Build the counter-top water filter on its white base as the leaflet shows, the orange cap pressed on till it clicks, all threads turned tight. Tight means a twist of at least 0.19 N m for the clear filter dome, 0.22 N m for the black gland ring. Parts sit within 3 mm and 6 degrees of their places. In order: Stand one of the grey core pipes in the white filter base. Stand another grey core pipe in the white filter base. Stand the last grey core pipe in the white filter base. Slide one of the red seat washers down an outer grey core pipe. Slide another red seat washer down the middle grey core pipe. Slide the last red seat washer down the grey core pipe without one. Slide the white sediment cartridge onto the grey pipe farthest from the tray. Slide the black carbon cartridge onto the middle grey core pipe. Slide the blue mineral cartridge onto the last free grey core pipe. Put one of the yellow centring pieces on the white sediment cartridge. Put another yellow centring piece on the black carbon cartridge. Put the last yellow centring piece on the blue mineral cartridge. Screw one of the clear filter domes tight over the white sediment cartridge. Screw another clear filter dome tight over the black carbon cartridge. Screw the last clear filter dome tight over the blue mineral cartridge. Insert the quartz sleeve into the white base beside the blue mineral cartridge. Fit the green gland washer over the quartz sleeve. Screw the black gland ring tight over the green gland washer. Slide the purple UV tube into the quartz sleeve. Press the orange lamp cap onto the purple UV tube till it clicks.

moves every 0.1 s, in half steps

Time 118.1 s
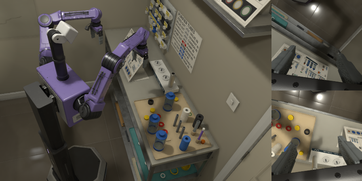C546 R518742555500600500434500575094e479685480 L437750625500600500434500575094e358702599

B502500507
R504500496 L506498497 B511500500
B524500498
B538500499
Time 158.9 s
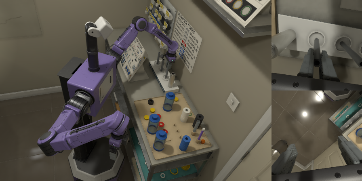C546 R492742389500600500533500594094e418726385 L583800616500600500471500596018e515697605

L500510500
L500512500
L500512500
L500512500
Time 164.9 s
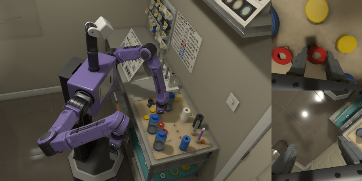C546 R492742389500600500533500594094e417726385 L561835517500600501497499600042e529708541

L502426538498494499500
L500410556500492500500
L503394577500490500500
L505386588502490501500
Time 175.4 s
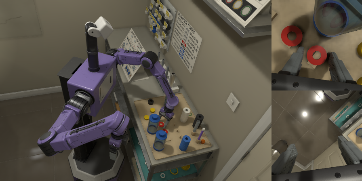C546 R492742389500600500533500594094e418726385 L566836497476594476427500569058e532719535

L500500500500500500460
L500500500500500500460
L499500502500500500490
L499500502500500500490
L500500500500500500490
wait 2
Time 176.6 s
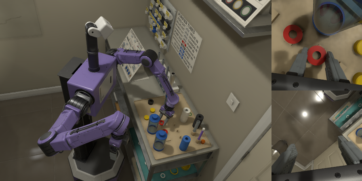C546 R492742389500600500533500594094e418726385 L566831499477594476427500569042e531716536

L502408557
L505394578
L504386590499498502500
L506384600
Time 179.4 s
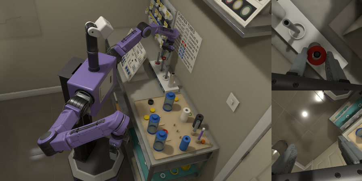C546 R492742389500600500533500594094e417726385 L576794640479594473419499559042e524711609

hold
L497506501
L497514501
L497518501
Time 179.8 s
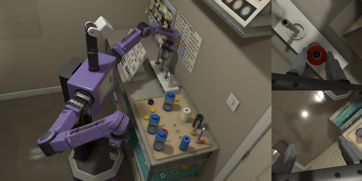C546 R492742389500600500533500594094e417726385 L575796640479594473419499559042e524711609

L500514500
L500510500
L500508500
hold
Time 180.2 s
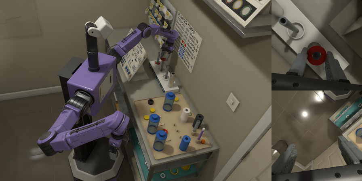C546 R492742389500600500533500594094e417726385 L575798640479594473419499559042e525712610

hold
hold
L500512500
L500526500
L500544500
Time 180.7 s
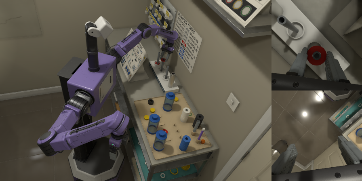C546 R492742389500600500533500594094e417726385 L575799640479594473419499559042e525713610

L500554500
L500558500
L500554500
L500544500
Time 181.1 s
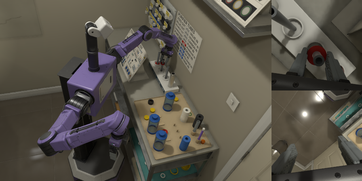C546 R492742389500600500533500594094e417726385 L576810640479594473419499559042e528719611

L500532500501500498517
L500518500
hold
hold
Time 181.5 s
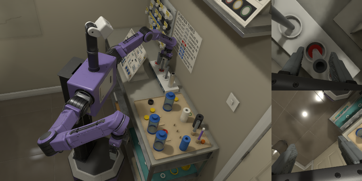C546 R492742389500600500533500594094e417726385 L575814640480594473419499559059e528721611

hold
hold
L500474500
L500446500
L500418500
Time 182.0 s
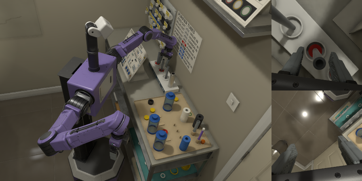C546 R492742390500600500533500594094e418726385 L576810640480594473419500559059e527718611

L499404497
L499402491
L499412476502502501500
L498438443503506499500
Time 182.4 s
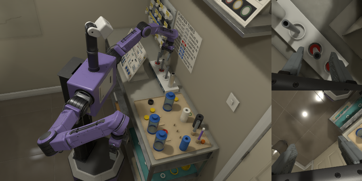C546 R492742389500600500533500594094e418726385 L576793639480594474419500559059e524708608

L498464406505508498500
L494486372506512496500e488428419
L494496352506514496500
L493502344507514494500
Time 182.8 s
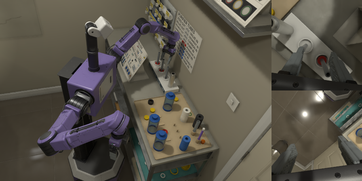C546 R492742390500600500533500594094e418726385 L575789622481596478423499564059e521695595

L494502342507514494500
L494504342507516494500
L494504342505516493500
L495506340505516493500
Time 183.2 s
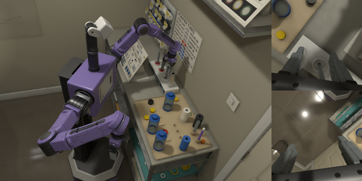C546 R492742389500600500533500594094e418726385 L574789593483597484429499570059e518687578

L497506341505514493500
L497506341505514493500
L497506341505516493500
L495508340503516493500
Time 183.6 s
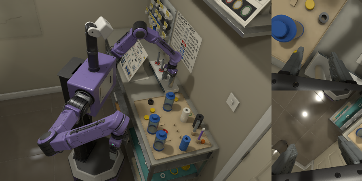C546 R492742389500600500533500594094e418726385 L573790564486598490436499577059e514685563

L495512340504516491500
L496526342504514491500
L497544345503514493500
L498564352503514493500
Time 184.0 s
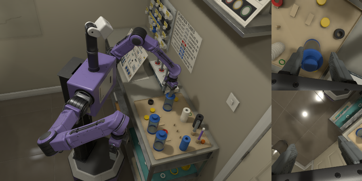C546 R492742389500600500533500594094e418726385 L572795532491599495444499583059e513688547

L498576358503514493500e530552439
L497584360501514492500e537560452
L497584360501512492500e546568463
L496586362501512492500e546578463
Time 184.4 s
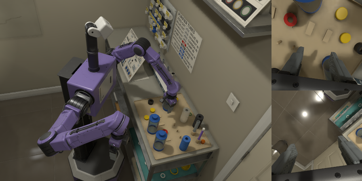C546 R492742389500600500533500594094e418726385 L572809507495600499452498588059e519698536

L497586365501512492500e548588463
L499586381500510494500e543594468
L501584403499508493500e539594475
L501574440498506495500e531578487
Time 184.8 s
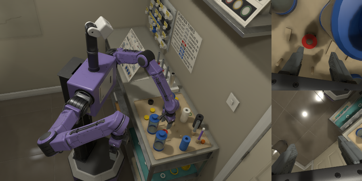C546 R492742389500600500533500594094e417726385 L571825485498600501458498591059e527715530

L500560470e525558497
L502534490e514532502
Le509514504
L503502499
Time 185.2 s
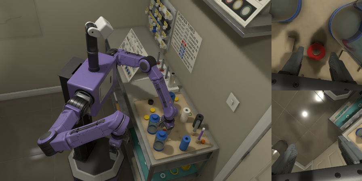C546 R492742389500600500533500594094e418726385 L571833481499600501459499591059e530723529

hold
hold
L502510501
L502518501
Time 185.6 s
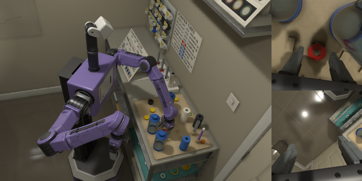C546 R492742389500600500533500594094e417726385 L571834481500600500459500591059e530723530

L500522500
L500518500
L499512502
hold
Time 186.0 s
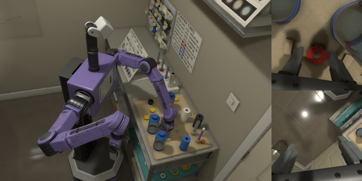C546 R492742389500600500533500594094e417726385 L571837481500600500459500591059e531726529

hold
L500500500500500500460
L500500500500500500460
L500500500500500500460
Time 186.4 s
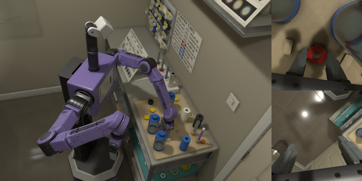C546 R492742389500600500533500594094e417726385 L571837481500600500459500591043e531726529

L500500500500500500490
L500500500500500500490
L500500500500500500490
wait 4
L499476502
L500450506
L502422520
L504410543
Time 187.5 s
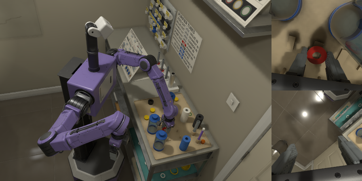C546 R492742389500600500533500594094e417726385 L571830482500600500459500591043e529720531

L507404572502502501500
L509404599
L511406619502504501500
L511406626e483418605
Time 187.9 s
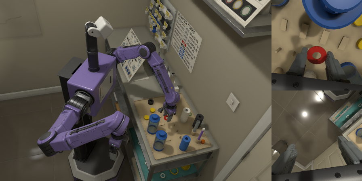C546 R492742389500600500533500594094e417726385 L573814495501600500460500592043e527703543

L511408630501504503500e478428610
L510412632501504503500e472438610
L513424637e469448606
L513436642502504501500e467460605
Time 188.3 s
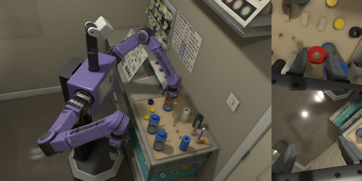C546 R492742389500600500533500594094e418726385 L575796522500600500463500593043e522691563

L514452649502504501500e468474604
L514468655502504501500e471486603
L513482657502504501500e472496599
L514490659502504501500e474504595
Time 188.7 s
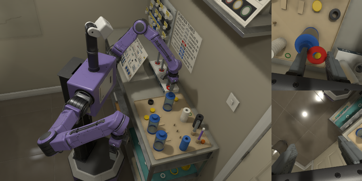C546 R492742389500600500533500594094e418726385 L578789549500600500465501594043e516687582

L514494659502504501500e476510590
L514496659502504501500e476516585
L514496659502504501500e475520581
L514498659502504501500e476526574
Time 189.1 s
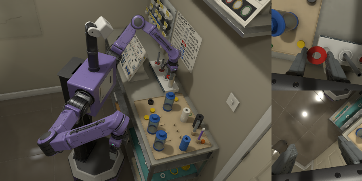C546 R492742389500600500533500594094e417726385 L580788577500600499468501595043e511689599

L514500659502504501500e480530570
L514508655502504501500
L513518642502504501500e501526535
L511530619e513516510
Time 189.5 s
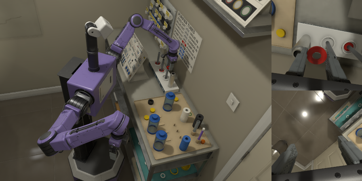C546 R492742389500600500533500594094e417726385 L582788602500600499470501595043e509695610

L508538581504502500500e520514498
L505538545e517514501
L501528520e510512502
Le506506502
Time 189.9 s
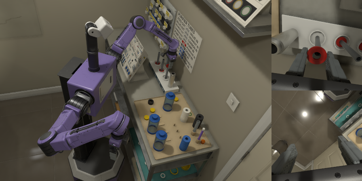C546 R492742389500600500533500594094e418726385 L584795615500600500471499596043e512698610

hold
hold
hold
L500504500
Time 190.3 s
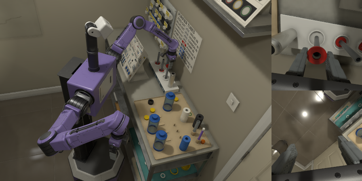C546 R492742389500600500533500594094e418726385 L584796616500600501471499596043e512698610

L500508500
L499512502
L499512502
L499510502
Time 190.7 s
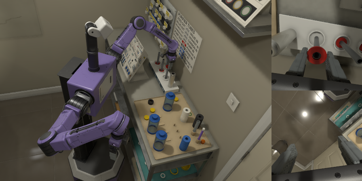C546 R492742389500600500533500594094e418726385 L584798616500600501471499596043e512698611

L500508500
hold
hold
hold
L500514500
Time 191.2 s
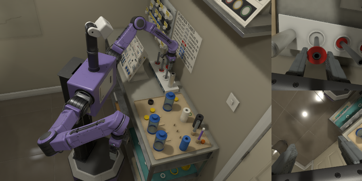C546 R492742389500600500533500594094e418726385 L584799616500600501471499596043e513699611

L500530500
L500550500
L502562501
L500568500
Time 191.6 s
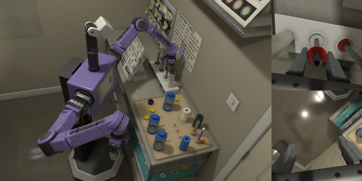C546 R492742389500600500533500594094e417726385 L584806616499600501471499596043e516702611

L500564500
L500552500
L500536500498500499515
L500520500
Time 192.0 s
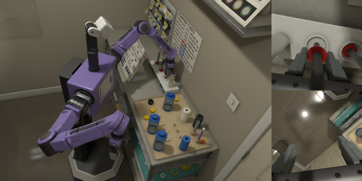C546 R492742389500600500533500594094e418726385 L584816616499600501471499596058e520707611

hold
hold
hold
hold
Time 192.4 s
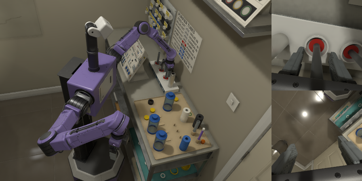C546 R492742389500600500533500594094e418726385 L584817616500600500471500596058e520708612

L500474500
L500448500e478474502
L500418500e466460499
L498404499e463456496
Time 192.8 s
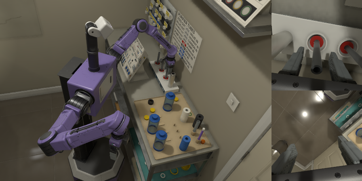C546 R492742390500600500533500594094e418726385 L584808616500600500471500596058e517704612

L499398497e463456491
L503402488e467460486
L510424461e484466476
L518448430e504474463
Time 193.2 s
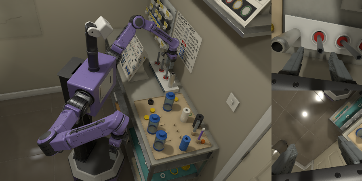C546 R492742390500600500533500594094e418726385 L585791612500600500471500596058e511696609

L527474392e524480447
L533490367502500501505e538488434
L538500351
L538504345500500500504
